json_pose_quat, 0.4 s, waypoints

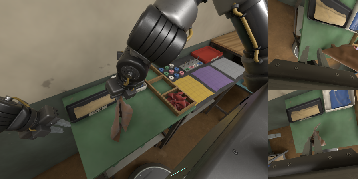R 419 31 257, 36 4 -93, -6 -100 -7, 9. L 485 254 152, 0 -43 -90, -7 -90 42, 27. Base. Camera 161 175 615, 52 -43 -74, -60 -80 5
{"right": {"position": [0.419, 0.031, 0.257], "rotation": [0.028, -0.982, 0.035, -0.182], "gripper": 0.009}, "left": {"position": [0.485, 0.254, 0.152], "rotation": [0.218, 0.975, -0.036, 0.008], "gripper": 0.027}, "base": [0.000, 0.000, 0.000]}

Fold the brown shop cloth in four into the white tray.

{"right": {"position": [0.416, 0.002, 0.210], "rotation": [0.054, -0.985, 0.037, -0.159], "gripper": 0.005}, "left": {"position": [0.485, 0.247, 0.150], "rotation": [0.212, 0.976, -0.040, 0.007]}}
